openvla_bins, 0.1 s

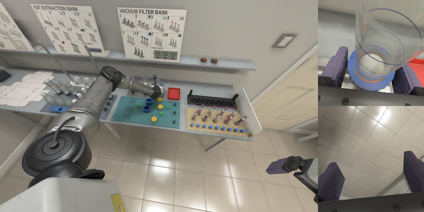R 329 194 249, 0 58 81, 57 67 -48, 94. L -7 -174 921, 12 -47 87, 99 11 -8, 68. Head 55 54. Camera 1515, 0 -58 -81

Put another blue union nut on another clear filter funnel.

128 128 128 128 128 128 255 127 132 124 128 128 128 185 128 128
